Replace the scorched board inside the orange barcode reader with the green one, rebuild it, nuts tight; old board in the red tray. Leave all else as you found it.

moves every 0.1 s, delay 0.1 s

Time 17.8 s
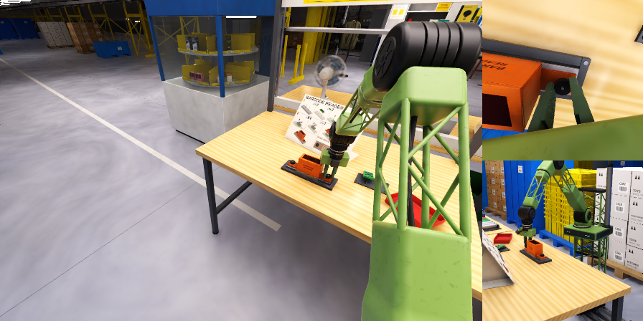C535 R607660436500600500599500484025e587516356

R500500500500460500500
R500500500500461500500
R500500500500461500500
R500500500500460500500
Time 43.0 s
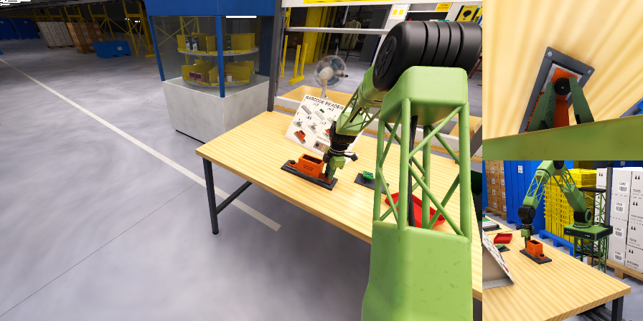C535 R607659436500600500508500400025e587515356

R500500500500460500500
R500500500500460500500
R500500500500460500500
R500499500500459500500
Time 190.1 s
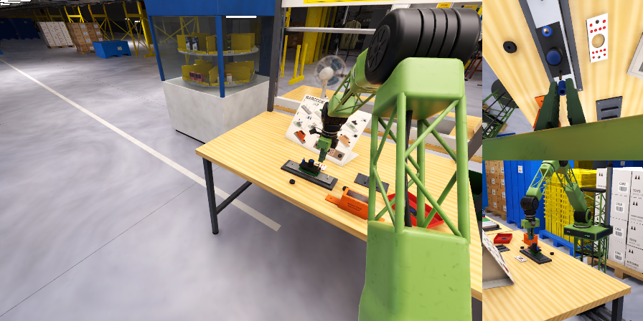C535 R597642445500600500562500578013e579511353

R498500500
R499500500
hold
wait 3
R501503500
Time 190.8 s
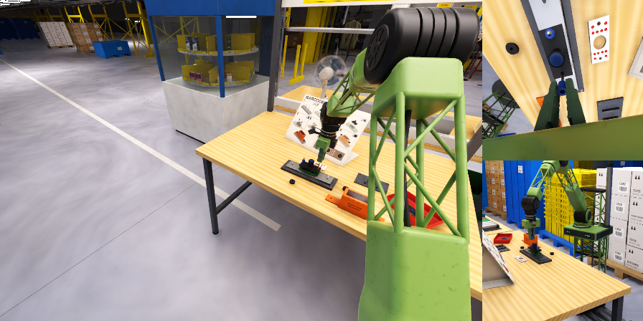C535 R596642445500600500562500578013e579511353

R501506499
R501508499
R500508499
R500511500
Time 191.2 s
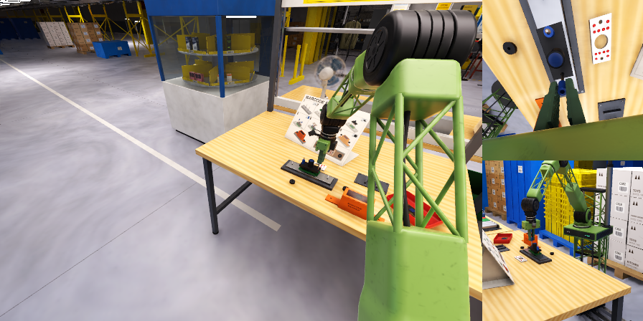C535 R596645444500600500562500578013e579512354

R500514500
R500517500
R500517500
R500513500
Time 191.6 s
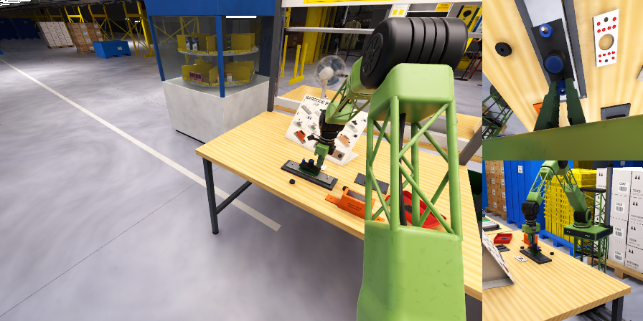C535 R596651444500600500562500578013e580514356

R500507500
R500502500
R500501500
hold
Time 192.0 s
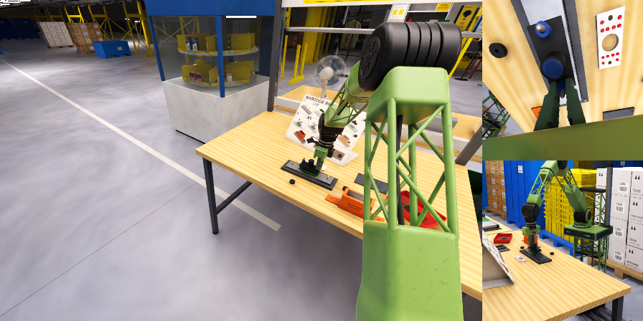C535 R596654444500600500562500578013e580516358

hold
R500500500500500500511
hold
hold
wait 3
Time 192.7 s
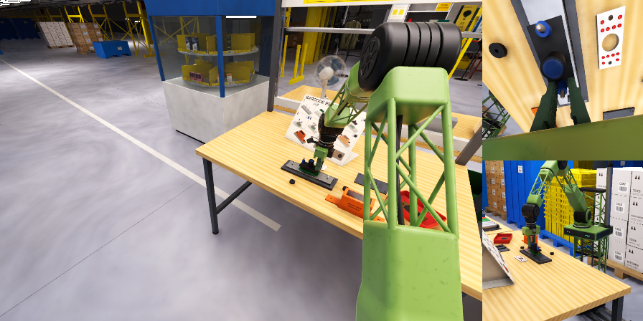C535 R596654444500600500562500578024e580516358

R500499500
R500496500
R500490500
R500481500
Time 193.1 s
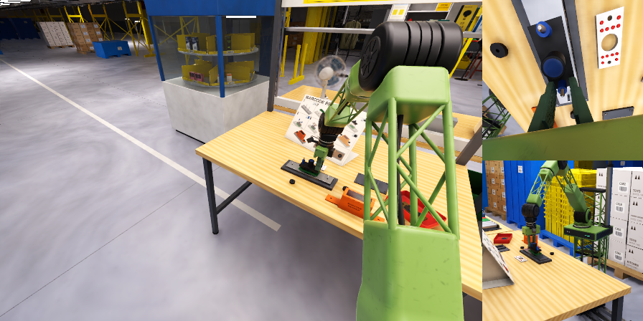C535 R596653444500600500562500578024e580516357

R500473500
R501466502
R502465506500500500530
R506481520
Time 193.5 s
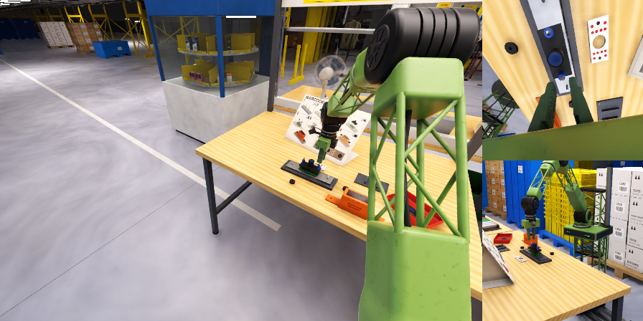C535 R596640445500600500562500578024e579511353

R511501533
R514518540
R514524538
R512530534
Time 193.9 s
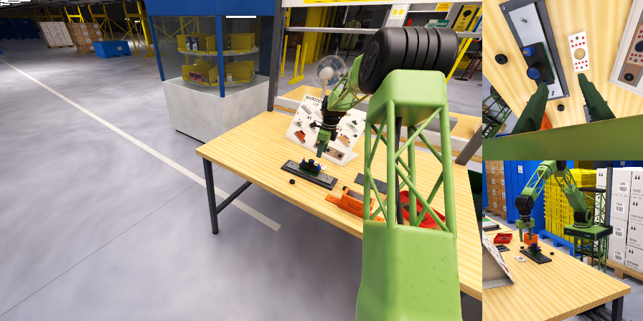C535 R601641459500600500562500578054e581518360

R509533528
R506532518
R503529509
R501520503
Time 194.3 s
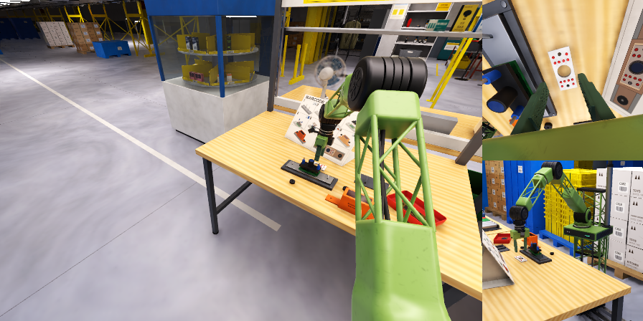C535 R605655469500600500562501578054e585532371

R500511501
R500505500
R500503500
hold
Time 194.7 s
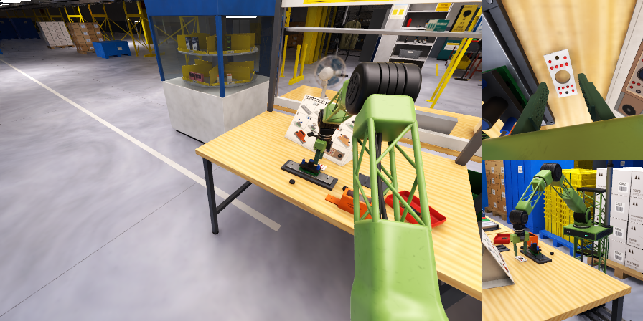C535 R605659470500600500562500578054e585535374

R500501500
hold
hold
hold
R500503500
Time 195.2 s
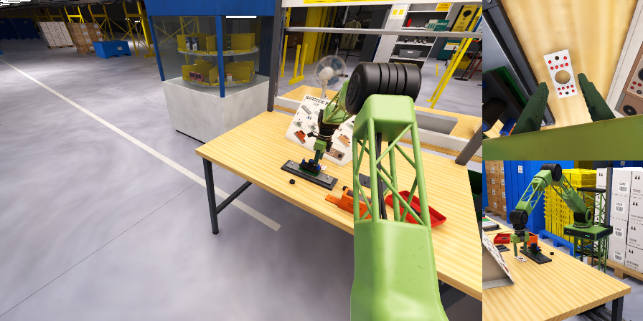C535 R605660470500600500562500578054e585535374

R500507500
R500513500
R500516500
R500513500
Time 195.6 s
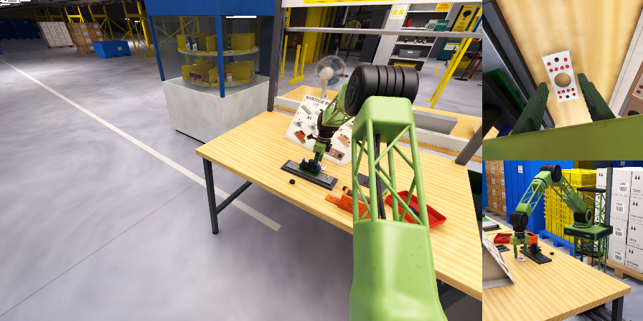C535 R605664470500600500562500578054e585537375

R500508500
hold
hold
R500500500500500500485
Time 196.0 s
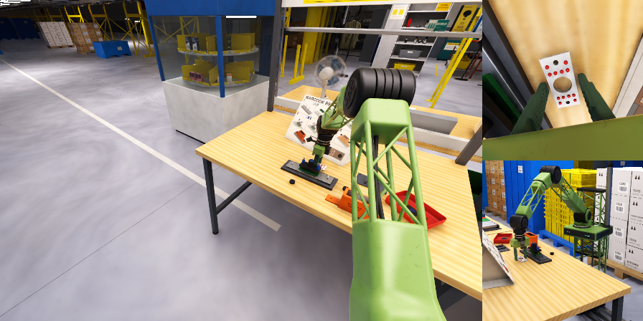C535 R605667470500600500562500578054e586539376

hold
hold
hold
hold
hold
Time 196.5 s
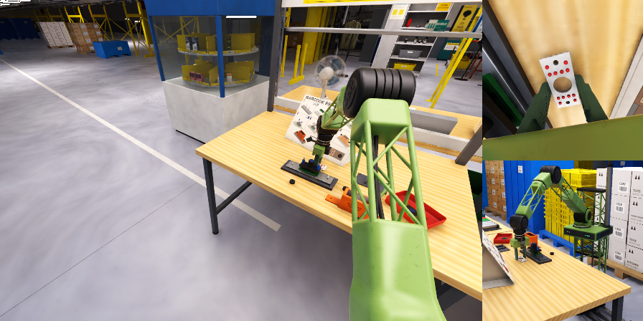C535 R605667470500600500562500578044e586539376

hold
R500500500500500500495
R500499500
R500496500
R500491500
R500482500
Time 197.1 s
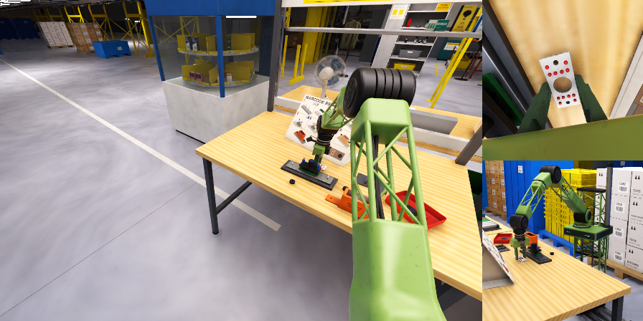C535 R605666470500600500562500578043e586538376

R500474500
R499466499
R497463496
R490465489
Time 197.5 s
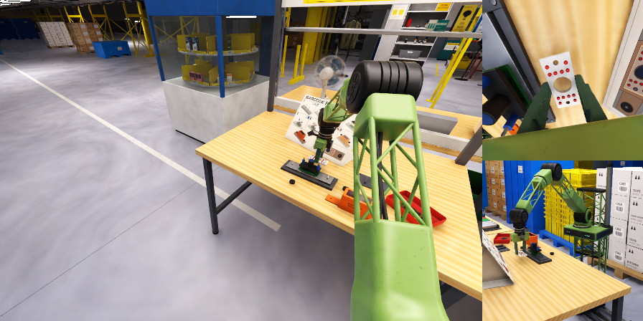C535 R605656470500600500562500578043e585533372

R483470480
R477480473
R474489469
R475494472
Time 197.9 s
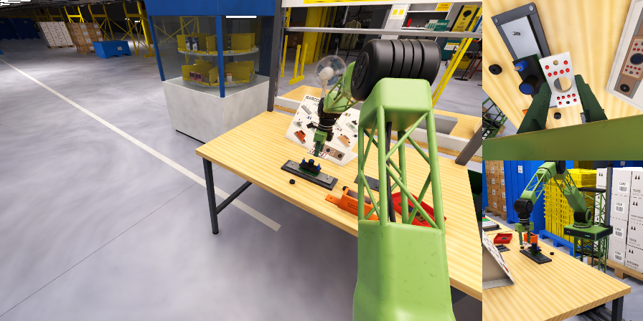C535 R598643462500600501562500578043e580521363

R480495478
R488497485
R493498492
R496499497
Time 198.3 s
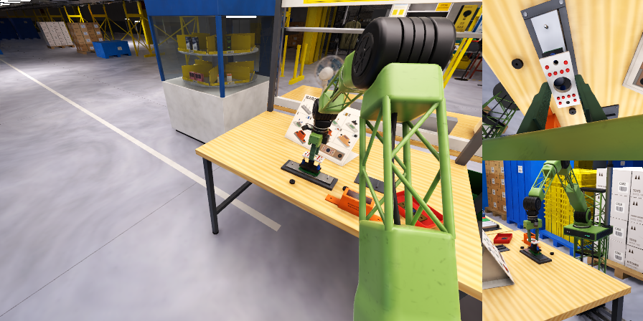C535 R589641452500600500562500578043e575514356

R498500498
hold
hold
hold
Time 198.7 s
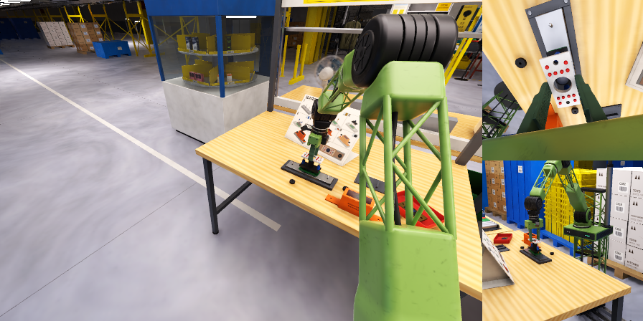C535 R588641451500600500562500578043e574513356

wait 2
R500503500
R500506500
R500508501
R500509500
R500509500
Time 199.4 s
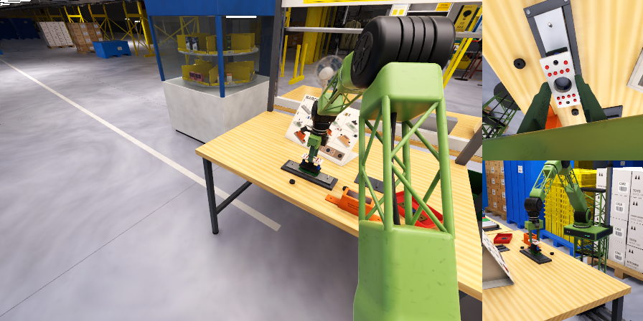C535 R588643451500600500562500578043e575514357

R500508500
R500506500
R500505500
R500503500
